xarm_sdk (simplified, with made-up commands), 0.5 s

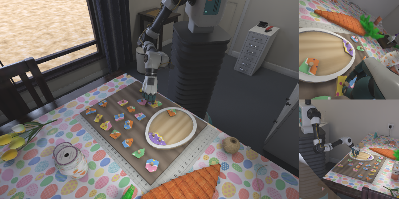R 403 -375 95, -1 0 -100, 98 -20 -1, 1, tips 15 35 124, 16 58 126, 7 44 70, -10 40 62, -22 39 56. Base. Camera 1073 -476 723, -73 9 -67, 12 99 0
arm.set_servo_cartesian([402.6, -375.1, 95.3, -179.5, 0.2, 78.4])
arm.set_gripper_position(10)
arm.move_thumb(15.4, 34.9, 124.3)
arm.move_index(16.1, 58.5, 125.6)
arm.move_middle(6.7, 43.6, 70.1)
arm.move_ring(-9.7, 40.3, 61.9)
arm.move_little(-21.7, 39.3, 56.5)
base.move(0.0, 0.0, 0.0)

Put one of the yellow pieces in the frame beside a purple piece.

arm.set_servo_cartesian([507.6, -386.9, 91.8, -179.9, 0.1, 116.7])
arm.set_gripper_position(0)
arm.move_thumb(16.1, 39.5, 123.2)
arm.move_index(16.8, 53.9, 124.3)
arm.move_middle(6.7, 43.5, 69.9)
arm.move_ring(-9.7, 40.4, 61.7)
arm.move_little(-21.5, 39.3, 56.4)
base.move(0.1, 0.0, 0.0)
